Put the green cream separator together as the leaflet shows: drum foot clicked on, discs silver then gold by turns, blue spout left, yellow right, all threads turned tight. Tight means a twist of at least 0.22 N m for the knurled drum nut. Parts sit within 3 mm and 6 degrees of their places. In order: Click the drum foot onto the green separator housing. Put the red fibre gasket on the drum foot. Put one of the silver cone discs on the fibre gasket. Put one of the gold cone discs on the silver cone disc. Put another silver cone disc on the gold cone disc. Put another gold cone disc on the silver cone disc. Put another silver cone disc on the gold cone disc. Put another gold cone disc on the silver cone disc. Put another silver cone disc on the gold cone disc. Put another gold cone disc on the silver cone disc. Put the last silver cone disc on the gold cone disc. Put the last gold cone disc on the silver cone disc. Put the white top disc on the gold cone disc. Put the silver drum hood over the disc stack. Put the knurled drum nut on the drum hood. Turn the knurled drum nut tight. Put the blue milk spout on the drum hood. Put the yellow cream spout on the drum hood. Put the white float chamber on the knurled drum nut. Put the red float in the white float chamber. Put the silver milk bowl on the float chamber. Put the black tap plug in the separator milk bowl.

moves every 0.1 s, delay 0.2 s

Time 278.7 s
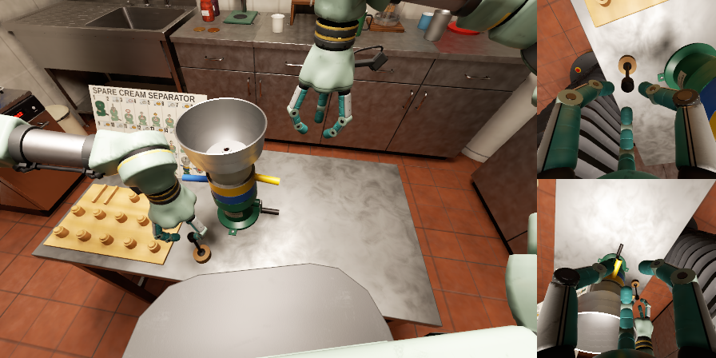C551 R528575342500600500469500405038t500473646i523513646m477513646e592526315 L449624313500600500494500600037t500526646i523487647m477487646e383545300 E494550

R541529493
R528522495500501499500
R514512497
hold
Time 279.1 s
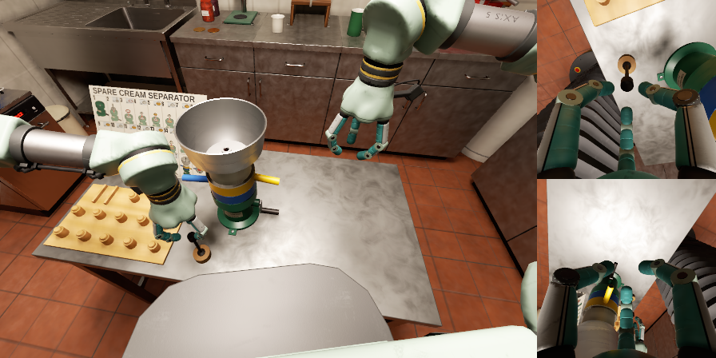C551 R544587339500600500468500405038t500473646i523513646m477513646e606534308 L449624313500600500494500600037t500526646i523487647m477487646e383545300 E494550

hold
hold
L500499499
hold
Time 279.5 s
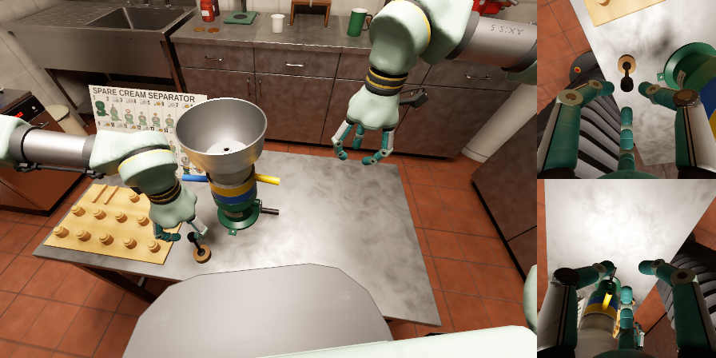C551 R545588339501600500468500405038t500473646i523513646m477513646e607534307 L449624313500600500494500600037t500526646i523487647m477487646e383545299 E494550

hold
hold
R499498499
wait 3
L500505499
L500512500
L500518500
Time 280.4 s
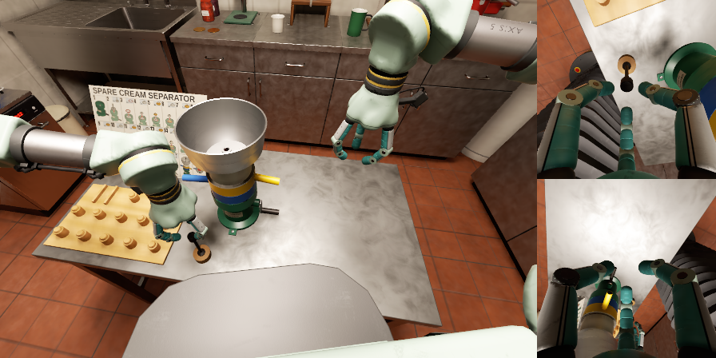C551 R545588339501600500468500405038t500473646i523513646m477513646e607534307 L449625313500600500494500600037t500526646i523487647m477487646e383546300 E494550

L499519499
L499516499
L500513498
L500507499
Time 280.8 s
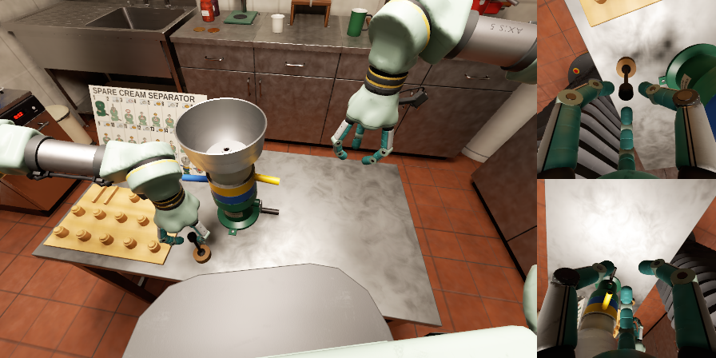C551 R545588339501600500468500405038t500473646i523513646m477513646e607534307 L449632313500600500494500600037t500526646i523487647m477487646e384550300 E494550

hold
R500499499
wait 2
Lt500493500i492504500m507504500
Lt500489500i489506500m510506500
Lt500489500i489506500m510506500
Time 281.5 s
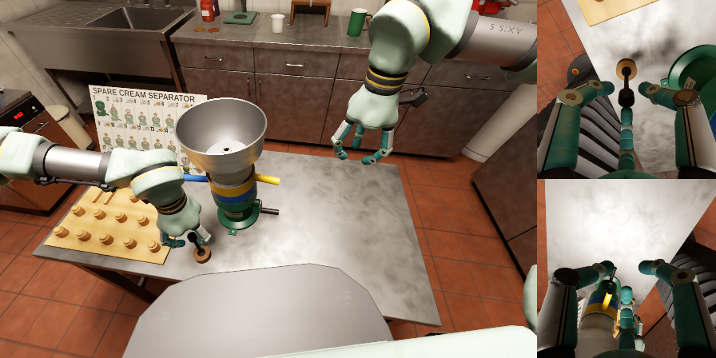C551 R545588339501600500468500405038t500473646i523513646m477513646e607534307 L449634313500600500494500600034t500525646i522487647m478488646e384552301 E494550

Lt500498499i495503498m504502498
Lt500492496i488507493m512507494
Lt500484491i479512485m521512486
Lt500480489i475514482m525514483
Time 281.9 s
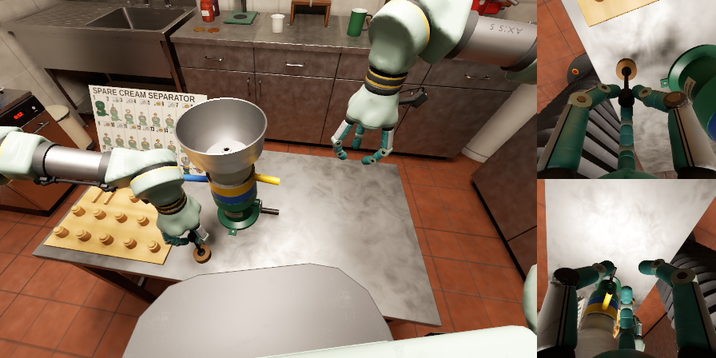C551 R545588339501600500468500405038t500473646i523513646m477513646e607534307 L449633313500600500494500600018t500518646i515491647m485492646e384552301 E494550

Li476514484
Lm524513484
hold
hold
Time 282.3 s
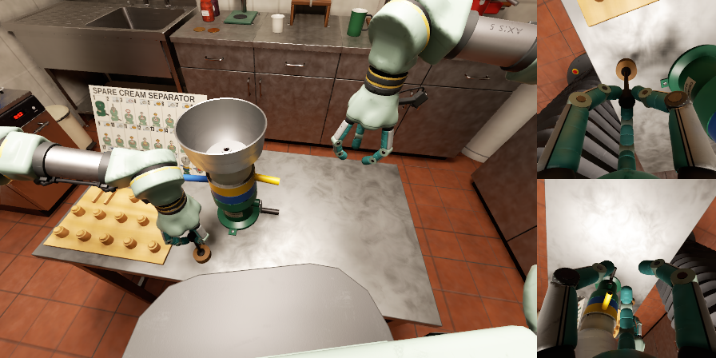C551 R545588339501600500468500405038t500473646i523513646m477513646e607534307 L449633313500600500494500600015t500516645i513492646m486493645e384552301 E494550

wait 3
L500495499
L500487499
L500478499
L500472499e500480498
L500462499e499472496
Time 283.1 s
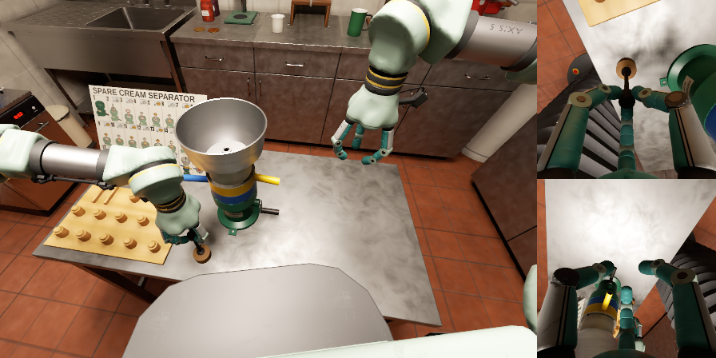C551 R545588339501600500468500405038t500473646i523513646m477513646e607534307 L449630313500600500494500600015t500516645i513492646m486493645e383550300 E494550

L500449499
L500438499
L500432499
L500429498
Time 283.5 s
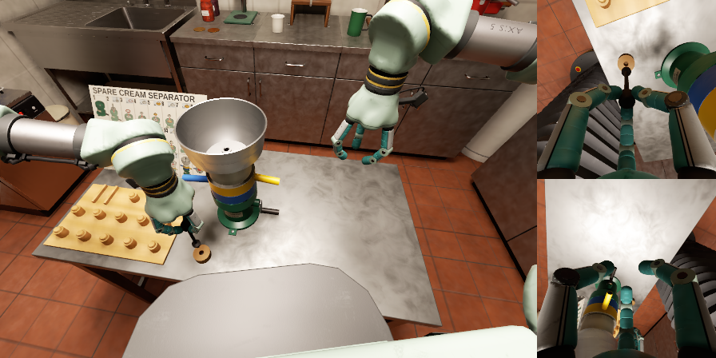C551 R545588339501600500468500405038t500473646i523513646m477513646e607534307 L449614313500600500494500600015t500516645i513492646m486493645e383538298 E494550

L500427499
L500427499
L501428501
L503429503
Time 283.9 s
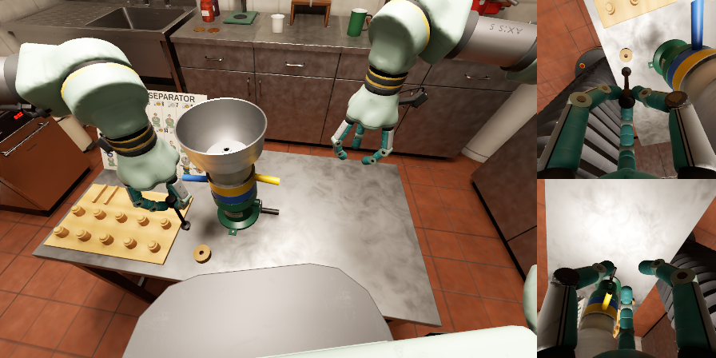C551 R545588339501600500468500405038t500473646i523513646m477513646e607534307 L449588313500600500494500600015t500516645i513492646m486493645e382523292 E494550

L505429506
L507430510e521459489
L510431515
L516436524
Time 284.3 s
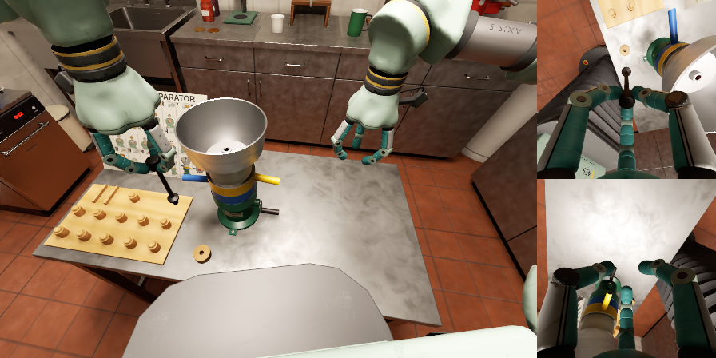C551 R545588339501600500468500405038t500473646i523513646m477513646e607534307 L451562316500600500494500600015t500516645i513492646m486493645e386508287 E494550

L522444533
L527459543
L532478552
L534500555
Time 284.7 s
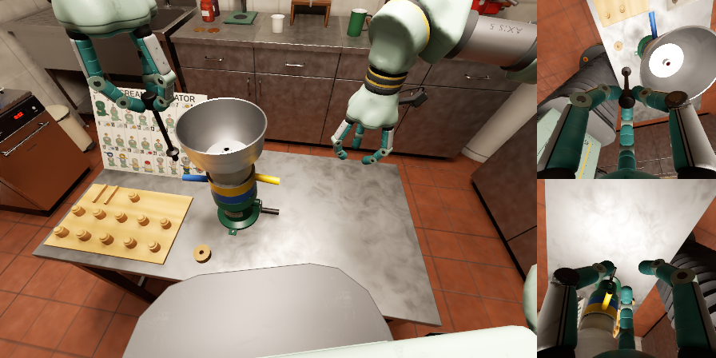C551 R545587339501600500468500405038t500473646i523513646m477513646e607534308 L458542327500600500494500600015t500516645i513492646m486493645e401496288 E494550

L533520554
L526535544
L518542530
L509541516
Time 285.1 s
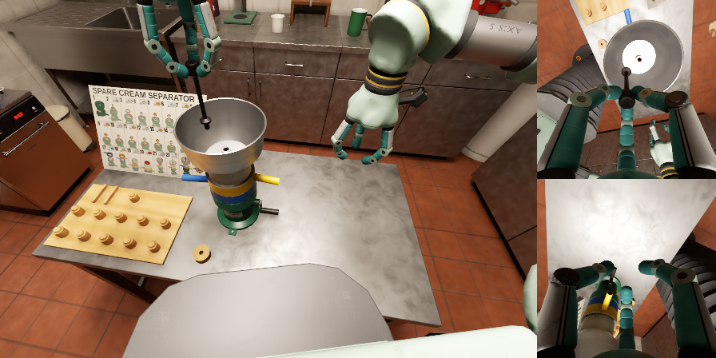C551 R545588339501600500468500405038t500473646i523513646m477513646e606534307 L471548347500600499494501600015t500516645i513492646m486493645e418499299 E494550

L503535506
L500524500i478514485
L499512498
hold
